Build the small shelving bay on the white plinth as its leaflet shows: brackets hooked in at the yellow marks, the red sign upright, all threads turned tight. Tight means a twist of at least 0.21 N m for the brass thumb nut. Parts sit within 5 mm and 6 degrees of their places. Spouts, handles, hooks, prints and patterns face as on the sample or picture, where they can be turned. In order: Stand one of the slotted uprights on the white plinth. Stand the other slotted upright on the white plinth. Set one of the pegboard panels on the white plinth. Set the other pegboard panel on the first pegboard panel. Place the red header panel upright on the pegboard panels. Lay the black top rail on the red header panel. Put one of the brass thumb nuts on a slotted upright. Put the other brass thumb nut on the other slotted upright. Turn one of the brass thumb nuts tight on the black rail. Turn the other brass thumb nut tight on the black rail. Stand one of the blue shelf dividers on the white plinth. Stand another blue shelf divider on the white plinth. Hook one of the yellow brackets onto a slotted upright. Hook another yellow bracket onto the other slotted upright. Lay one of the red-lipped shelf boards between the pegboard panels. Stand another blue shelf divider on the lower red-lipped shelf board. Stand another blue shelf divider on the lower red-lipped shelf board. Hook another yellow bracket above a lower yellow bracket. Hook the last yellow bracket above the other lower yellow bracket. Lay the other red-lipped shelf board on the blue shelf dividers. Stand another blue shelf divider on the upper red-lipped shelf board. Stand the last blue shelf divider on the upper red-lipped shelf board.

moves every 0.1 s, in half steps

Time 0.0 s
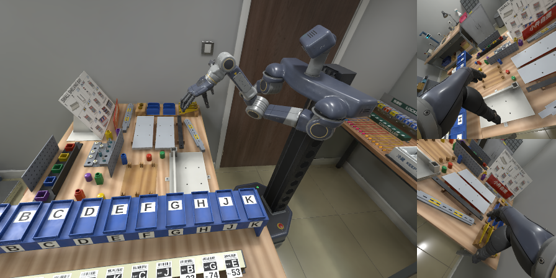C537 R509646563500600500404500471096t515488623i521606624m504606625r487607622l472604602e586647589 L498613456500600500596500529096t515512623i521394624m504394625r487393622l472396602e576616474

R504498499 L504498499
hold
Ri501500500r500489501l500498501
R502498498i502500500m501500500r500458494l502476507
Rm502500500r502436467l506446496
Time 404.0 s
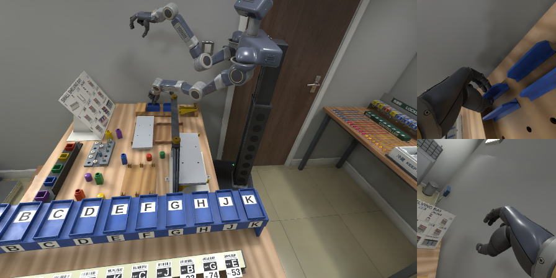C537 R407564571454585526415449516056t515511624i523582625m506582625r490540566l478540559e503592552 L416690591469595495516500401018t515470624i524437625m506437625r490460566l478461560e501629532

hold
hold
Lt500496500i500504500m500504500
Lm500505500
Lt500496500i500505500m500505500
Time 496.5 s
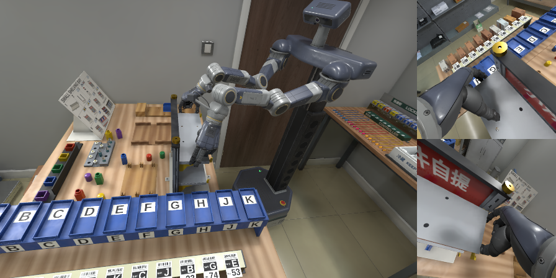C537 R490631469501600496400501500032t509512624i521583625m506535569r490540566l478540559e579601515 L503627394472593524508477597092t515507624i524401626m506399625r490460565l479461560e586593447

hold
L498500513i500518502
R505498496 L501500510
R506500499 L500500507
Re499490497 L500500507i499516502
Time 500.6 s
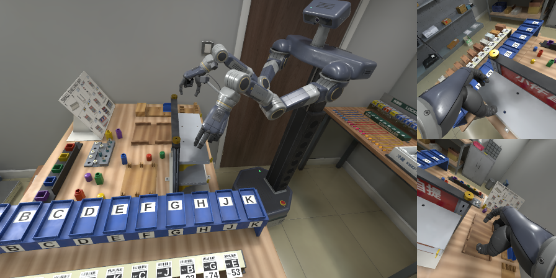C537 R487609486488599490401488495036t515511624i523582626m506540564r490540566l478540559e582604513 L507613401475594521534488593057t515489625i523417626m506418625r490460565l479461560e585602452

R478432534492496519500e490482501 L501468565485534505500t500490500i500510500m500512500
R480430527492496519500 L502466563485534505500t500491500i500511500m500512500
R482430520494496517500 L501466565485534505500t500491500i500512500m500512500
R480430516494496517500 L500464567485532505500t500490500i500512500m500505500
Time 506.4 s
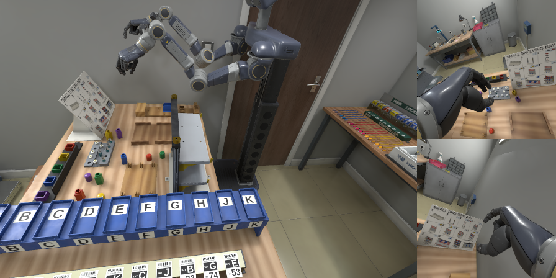C537 R403572555461591487408462512036t515511624i523582626m506540564r490540566l478540559e505587554 L415590484480597516586510550018t515470625i523437625m506437625r490460566l479461560e500600503

hold
L505510517497506501500
L506524536494514504500
L508540558492524505500
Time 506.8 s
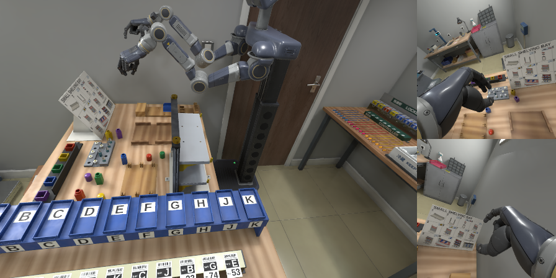C537 R403572554461591487408462512036t515511624i523582626m506540564r490540566l478540559e505587554 L416593488479597515588512546018t515470625i523437625m506437625r490460566l479461560e501604505

L511552574491532507500
L513560580489534507500
L515564580489534507500
L516564578487536506500
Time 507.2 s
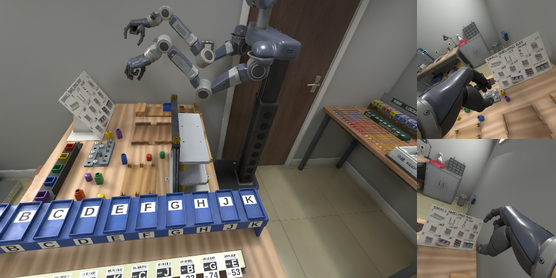C537 R403572555461591487408462512036t515511624i523582626m506540564r490540566l478540559e505587554 L418606504478597513596519521018t515470625i523437625m506437625r490460566l479461560e509617509

L517564576487536506500
L518564577487536506500
L519562575487536506500
L520560573487536506500
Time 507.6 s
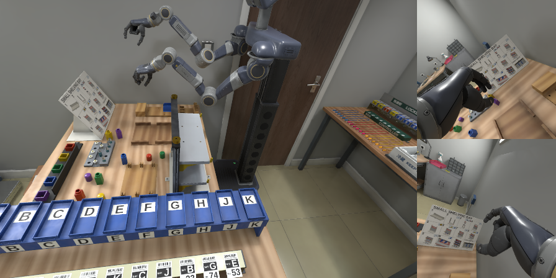C537 R403572555461591487408462512036t515511624i523582626m506540564r490540566l478540559e505587554 L422620521477597509597524492018t515470625i523437625m506437625r490460566l479461560e517627512

L520560572488536504500
L522560572488536504500
L523560570488534504500
L523558570485534505500
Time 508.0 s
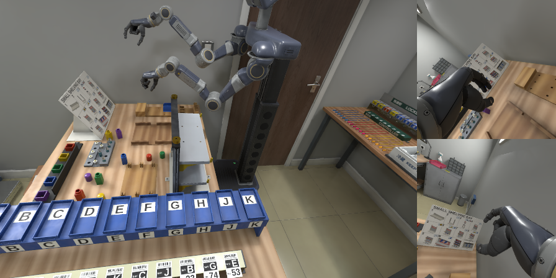C537 R403572555461591487408462512036t515511624i523582626m506540564r490540566l478540559e505587554 L426633536475597506590525465018t515470625i523437625m506437625r490460566l479461560e525634512

L525558571485536505500
L525556571486536503500
L525556571486536503500
L525554571488536504500
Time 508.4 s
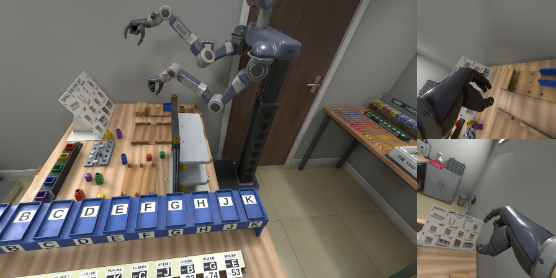C537 R403572555461591487408462512036t515511624i523582626m506540564r490540566l478540559e505587554 L431646551473596502576522439018t515470625i523437625m506437625r490460566l479461560e529637513

L527556570487534501500
L527554572487534501500
L526552574486536503500
L526550574486536503500
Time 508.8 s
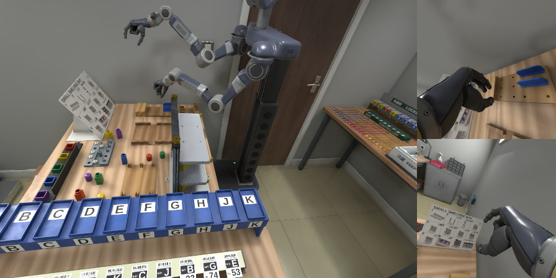C537 R403572555461591487408462512036t515511624i523582626m506540564r490540566l478540559e505587554 L436658567472596499557516419018t515470625i523437625m506437625r490460566l479461560e530637515

L527550576487536501500
L529550577487536501500
L528550579487534501500
L527548576487534500500
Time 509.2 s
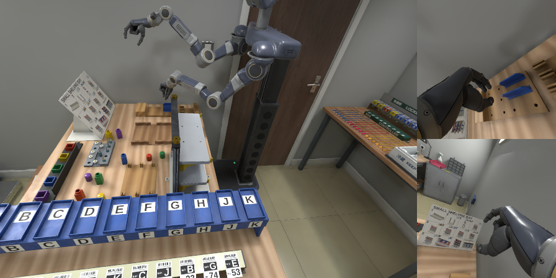C537 R403572555461591487408462512036t515511624i523582626m506540564r490540566l478540559e505587554 L442670584470595496533506406018t515470625i523437625m506437625r490460566l479461560e527634519

L523542570489530500500
L518534549493522502500
L513528528496512500500
L507514511
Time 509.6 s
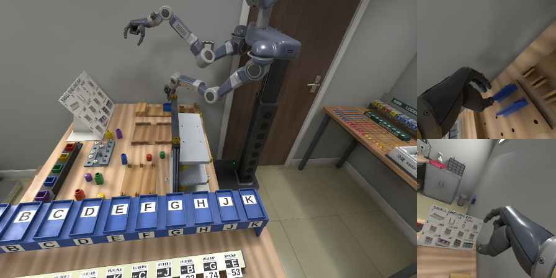C537 R403572555461591487408462512036t515511624i523582626m506540564r490540566l478540559e505587554 L445678595470595495516500401018t515470625i523437625m506437625r490460566l479461560e524629525

L504504501
hold
hold
hold
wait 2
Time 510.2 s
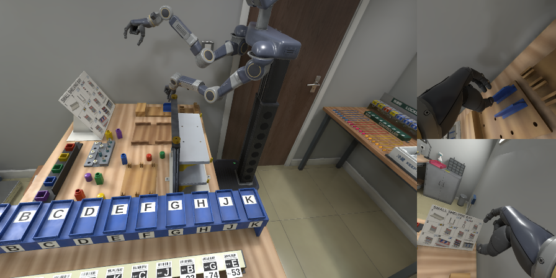C537 R403572555461591487408462512036t515511624i523582626m506540564r490540566l478540559e505587554 L445679596470595495516500401018t515470625i523437625m506437625r490460566l479461560e524629526

L501498496
hold
L503498499
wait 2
L503514499
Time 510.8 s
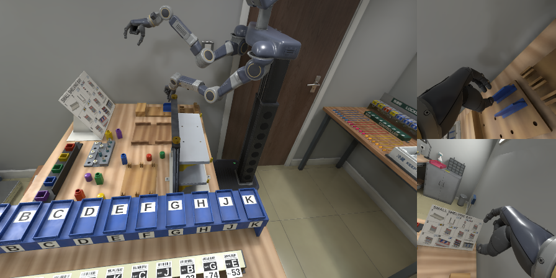C537 R403572555461591487408462512036t515511624i523582626m506540564r490540566l478540559e505587554 L445679595470595495516500401018t515470625i523437625m506437625r490460566l479461560e524629525

L503530499500502500500
L503536499
L500530500
L502526501
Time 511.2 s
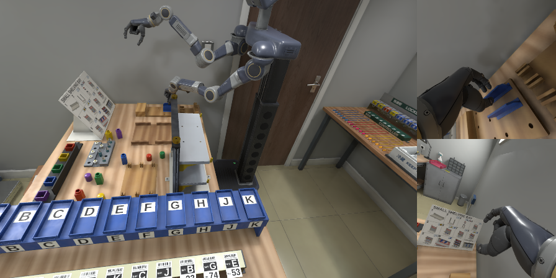C537 R403572555461591487408462512036t515511624i523582626m506540564r490540566l478540559e505587554 L445686595470595495515500401018t515470625i523437625m506437625r490460566l479461560e523628526

L504522500
L504514500
L503504499
hold
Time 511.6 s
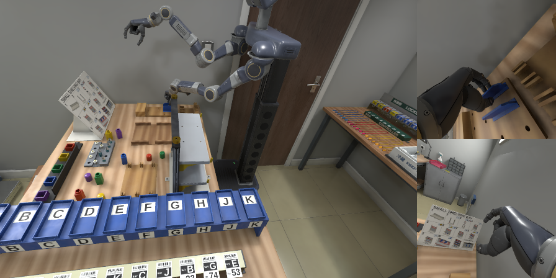C537 R403572555461591487408462512036t515511624i523582626m506540564r490540566l478540559e505587554 L445690595470595495515500401018t515470625i523437625m506437625r490460566l479461560e523628527

hold
Lt500494500i500504500m500505500
hold
Lt500494500i500505500m500505500
Lt500494500i500505500m500505500
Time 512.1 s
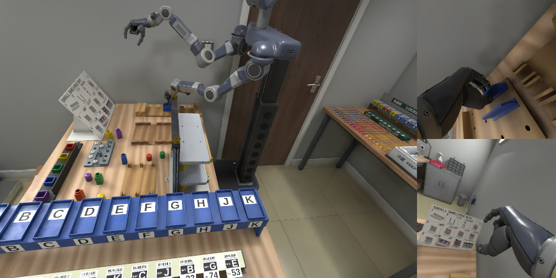C537 R403572555461591487408462512036t515511624i523582626m506540564r490540566l478540559e505587554 L445690595470595495515500401007t515464625i524441625m506442625r490460566l479461560e523628527

Lt500495500i500505500m500505500
Lt500495500i500505500m500505500
Lt500498500i500505500m500501500
Lt500493498i500502499m500503498
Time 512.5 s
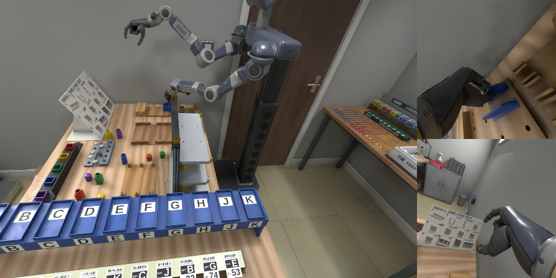C537 R403572555461591487408462512036t515511624i523582626m506540564r490540566l478540559e505587554 L445689595470595495515500401001t515462625i524446626m506445626r490460566l479461560e523628527

Lt502482493i498507497m500508496r500500498l500500498
Lt503472487i497511494m499512493r500500497
Lt504471486i497513494m499514492l501500497
Li497514494r500500497l501499497
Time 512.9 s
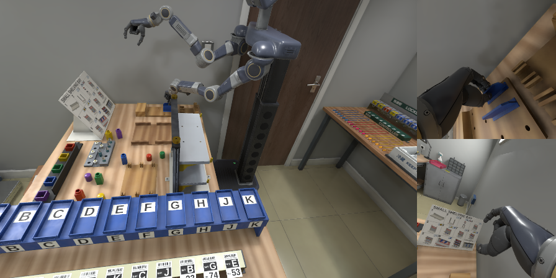C537 R403572555461591487408462512036t515511624i523582626m506540564r490540566l478540559e505587554 L445690595470595495515500401000t515459624i524445625m507446625r491460563l479461557e523628527

Lr500500497
Ll500500498
Lr499500497l500500498
hold
Lr500499497l500499498
Ll502502502
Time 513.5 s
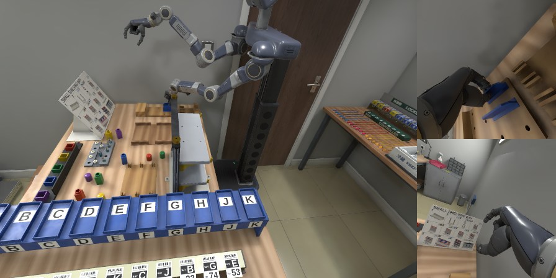C537 R403572555461591487408462512036t515511624i523582626m506540564r490540566l478540559e505587554 L445690595470595495515500401000t516459624i524445625m508446625r490459558l479460553e523628527

Ll502501502
hold
Ll501501502
Ll501502502
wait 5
L503484499
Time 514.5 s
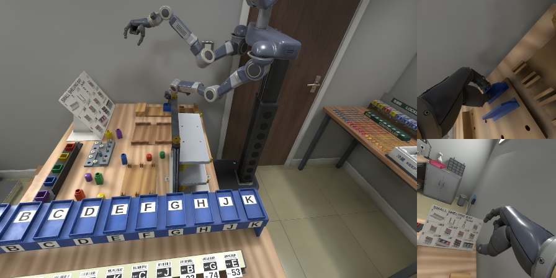C537 R403572555461591487408462512036t515511624i523582626m506540564r490540566l478540559e505587554 L445689595470595495515500401000t516459624i524445625m508446625r491459557l480463557e523628527

L503468497502500501500
L504448489508502503500
L508432477516504504500
L515420459525504507500
